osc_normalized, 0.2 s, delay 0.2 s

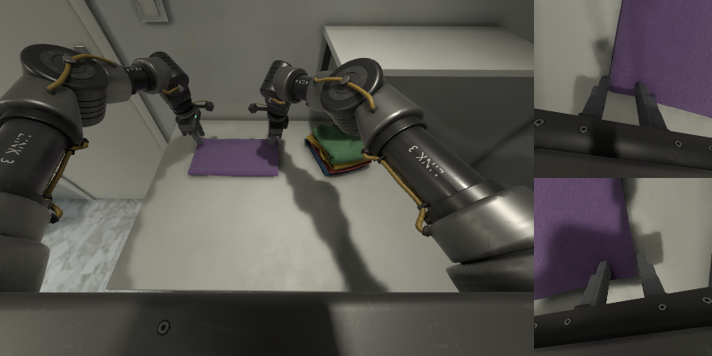R 702 -21 40, 18 9 -98, 98 0 19, 37. L 703 267 41, 11 -9 -99, -99 0 -11, 36. Base. Head 0 54. Camera 123 0 573, 58 0 -81, 0 -100 0

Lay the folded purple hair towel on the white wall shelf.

[0.008, 0.002, 0.030, -0.023, -0.098, -0.012, 0.26, 0.012, 0.000, 0.033, -0.006, -0.066, -0.001, 0.26, 0.000, 0.000, 0.000, 0.000, 0.000]
